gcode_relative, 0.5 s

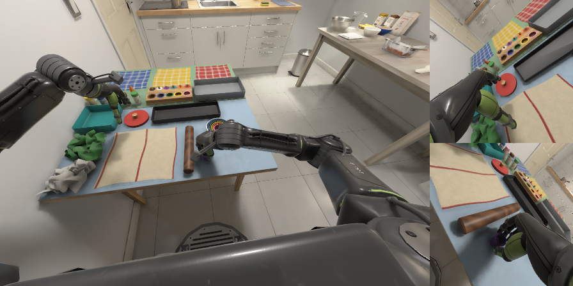R 416 -19 32, -1 0 -100, 87 50 -1, 27, tips 15 26 124, 22 68 126, 4 67 125, -12 61 122, -28 63 109. L 582 282 153, -1 0 -100, -100 0 1, 96, tips 15 12 123, 21 -106 124, 4 -106 125, -13 -107 122, -28 -104 102. Base. Camera 97 -9 518, 60 -9 -79, -14 -99 0

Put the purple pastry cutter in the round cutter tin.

T1 G91 G1 X2.4 Y-1.1 Z43.0 A0.0 B0.0 C0.0 S12.3
